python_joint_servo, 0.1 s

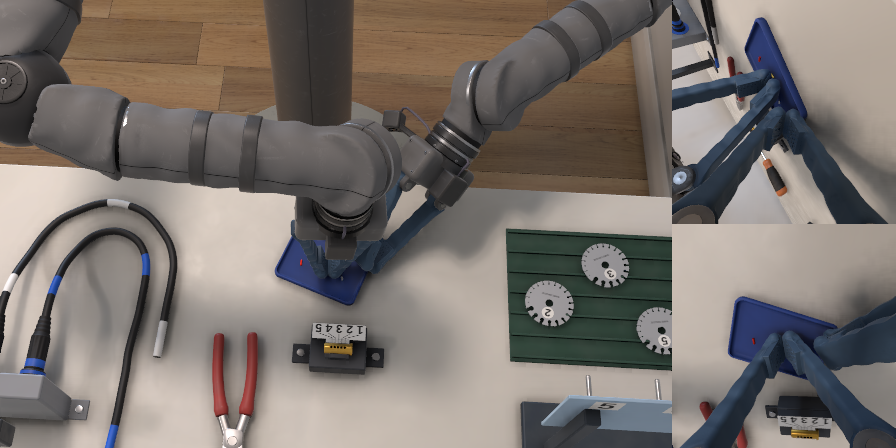R joints 70 28 -88 96 -145 111 -133, 502 -118 17, -3 -11 -99, 26 96 -11, 0. L joints 49 34 -82 107 -158 33 -97, 514 -69 25, 43 -73 -53, 13 63 -77, 0. Camera 894 -226 976, -42 13 -90, 30 96 0
right.servo_j([1.229, 0.495, -1.529, 1.673, -2.526, 1.938, -2.317])
right.gripper.move(0.000)
left.servo_j([0.852, 0.593, -1.440, 1.863, -2.764, 0.581, -1.688])
left.gripper.move(0.000)

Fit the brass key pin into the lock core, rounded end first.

right.servo_j([1.223, 0.499, -1.530, 1.677, -2.528, 1.933, -2.315])
left.servo_j([0.848, 0.590, -1.443, 1.856, -2.762, 0.578, -1.688])
